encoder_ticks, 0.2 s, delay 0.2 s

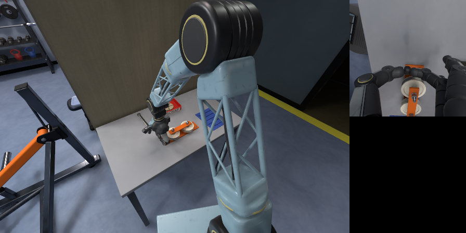R joints -13 26 7 119 -6 36 -1, 584 187 73, -1 0 -100, 90 43 -1, 12, tips 0 -20 157, 30 96 176, 0 15 160, -30 96 176. Torso joints 482. Camera 22 191 788, 72 -11 -69, -15 -99 0
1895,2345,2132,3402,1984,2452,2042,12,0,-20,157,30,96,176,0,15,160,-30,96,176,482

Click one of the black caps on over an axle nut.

1981,2347,2129,3330,1992,2522,1942,0,0,-13,154,30,96,176,0,5,154,-30,95,176,482
